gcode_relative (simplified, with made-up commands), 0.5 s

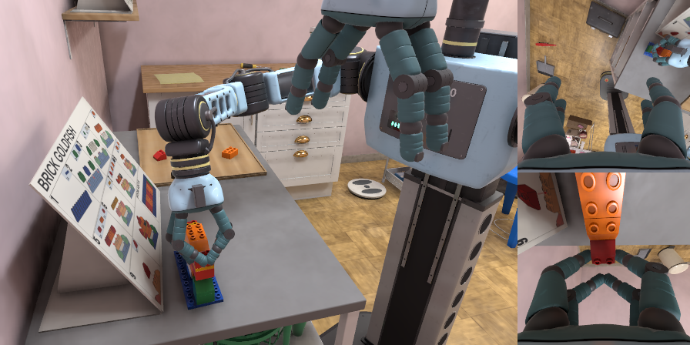R 595 -59 114, 6 34 -94, -95 32 6, 25, tips 18 -21 131, 19 20 130, -19 6 126, -19 -5 126. L 559 165 406, 0 0 -100, 0 -100 0, 112, tips 19 66 131, 19 -66 131, -19 -66 131, -19 66 131. Base. Camera 837 367 511, -56 -69 -45, -79 61 4

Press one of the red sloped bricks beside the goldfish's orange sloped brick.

T1 G91 G1 X-5.1 Y-0.6 Z-1.0 A-3.1 B-8.8 C0.3 S10.1
T2 G91 G1 X0.1 Y0.4 Z-0.1
